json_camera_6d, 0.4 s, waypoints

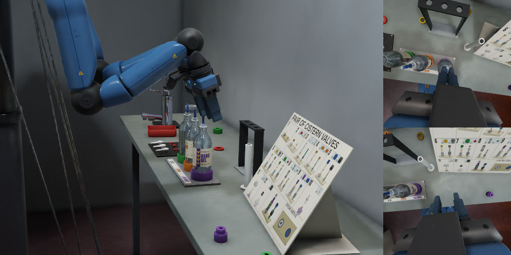R 65 -35 1450, 30 90 32, 32 22 -92, 32. L 41 -53 1665, 32 90 30, 25 22 -94, 6. Base. Camera 1383, 2 -97 -23
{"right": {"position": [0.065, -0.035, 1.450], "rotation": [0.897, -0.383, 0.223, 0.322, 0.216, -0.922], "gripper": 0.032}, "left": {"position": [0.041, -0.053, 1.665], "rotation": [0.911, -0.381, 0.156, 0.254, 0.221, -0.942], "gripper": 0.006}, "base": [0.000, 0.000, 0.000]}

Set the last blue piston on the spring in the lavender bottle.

{"right": {"position": [0.065, -0.035, 1.450], "rotation": [0.897, -0.382, 0.224, 0.322, 0.216, -0.922], "gripper": 0.032}, "left": {"position": [0.040, -0.038, 1.670], "rotation": [0.914, -0.375, 0.157, 0.254, 0.222, -0.941], "gripper": 0.000}, "base": [0.000, 0.000, 0.000]}
